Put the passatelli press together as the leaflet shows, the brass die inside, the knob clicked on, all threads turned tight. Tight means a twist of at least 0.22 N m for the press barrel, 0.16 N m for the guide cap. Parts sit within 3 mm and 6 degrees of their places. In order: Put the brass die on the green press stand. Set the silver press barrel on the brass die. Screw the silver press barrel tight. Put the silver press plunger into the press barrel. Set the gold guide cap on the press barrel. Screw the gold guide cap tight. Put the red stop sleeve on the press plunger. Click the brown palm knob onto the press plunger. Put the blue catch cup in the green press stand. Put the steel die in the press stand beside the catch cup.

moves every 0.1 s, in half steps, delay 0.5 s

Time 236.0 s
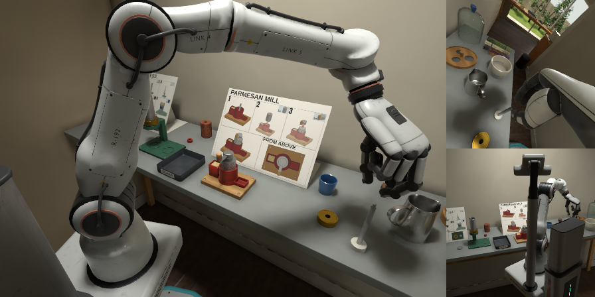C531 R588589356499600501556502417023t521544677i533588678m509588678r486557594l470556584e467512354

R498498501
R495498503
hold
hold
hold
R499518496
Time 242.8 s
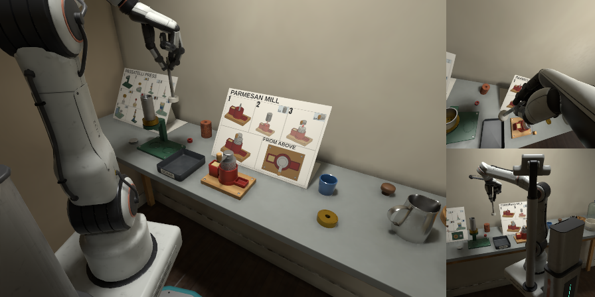C531 R447543466506600504587493548000t522556676i534575678m509577677r486561579l469560572e434505343

R456504538503486503500
R479514517503492503500
R494514507
R500512500
R502510499
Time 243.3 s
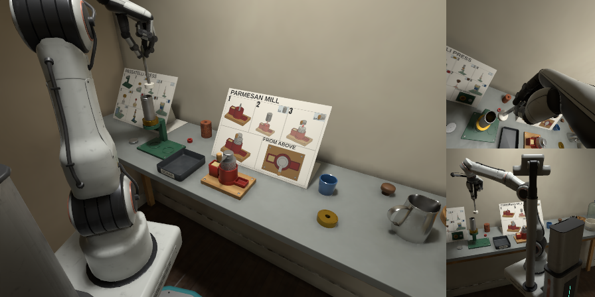C531 R422536487506600505573492568000t522556676i534575678m509577677r486561579l469560572e428507362

R502510499
R502508499
R503506497
R503504497
hold
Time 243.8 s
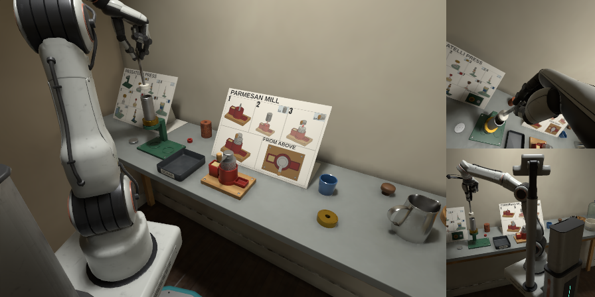C531 R417540491504600507569492572000t522556676i534575678m509577677r486561579l469560572e427508366

hold
hold
hold
hold
R504498495
